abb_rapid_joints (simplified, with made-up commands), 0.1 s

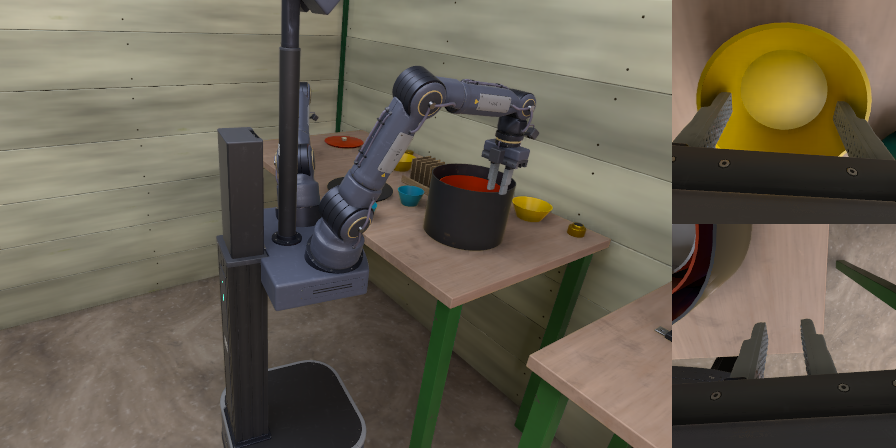R joints -13 20 -11 78 -16 84 -6, 482 -258 247, 0 0 -100, 18 -98 0, 30. L joints 65 44 -9 42 -1 75 -65, 260 771 49, -1 0 -100, 9 -100 0, 92. Torso joints 589. Base. Camera -397 -1147 681, 37 82 -44, 92 -39 6
T_ROB_R: MoveAbsJ [-13.3,19.9,-11.2,78.4,-16.3,83.5,-5.8], v10, fine, tool0;
T_ROB_R: g_MoveTo 29.6;
T_ROB_L: MoveAbsJ [65.1,44.1,-8.9,42.0,-0.6,75.3,-65.2], v10, fine, tool0;
T_ROB_L: g_MoveTo 92.5;
Set_torso [588.6];
Set_base [0.0,0.0,0.0];

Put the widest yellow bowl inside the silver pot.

T_ROB_R: MoveAbsJ [-13.5,19.8,-11.2,78.5,-16.3,83.5,-5.5], v20, fine, tool0;
T_ROB_L: MoveAbsJ [63.2,40.5,-9.2,44.9,-1.3,76.2,-63.9], v150, fine, tool0;
T_ROB_L: g_MoveTo 95.2;
Set_base [0.0,0.1,0.0];
